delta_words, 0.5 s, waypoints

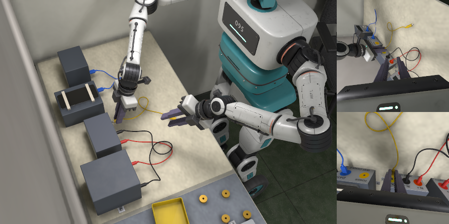R -177 1302 900, -25 96 -11, 41 0 -91, 11. L 21 1175 809, -66 71 26, 66 71 -26, 30. Base. Camera 1354, 2 81 58, 100 -2 0

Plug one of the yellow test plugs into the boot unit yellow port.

R left 13 up 1 near 7 close 11 L right 0 B500500500
